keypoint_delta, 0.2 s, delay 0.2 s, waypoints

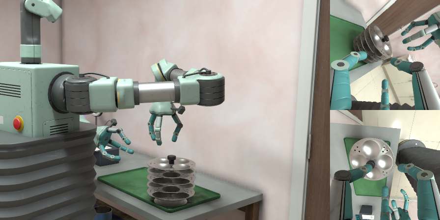R -1 342 1546, 1 100 1, -97 1 -26, 67, tips 0 -42 146, 36 21 147, -36 21 146. L -140 400 1633, 87 27 -40, 23 -96 -15, 72, tips 0 23 147, 47 -27 147, -47 -27 146. Base. Camera 594, 0 15 99, 100 -2 0

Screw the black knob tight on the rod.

R497497497503500500495499497t500501500i501500500m500500500 L500500500499504501501496499t500500500i500500500m500500500 B500500500
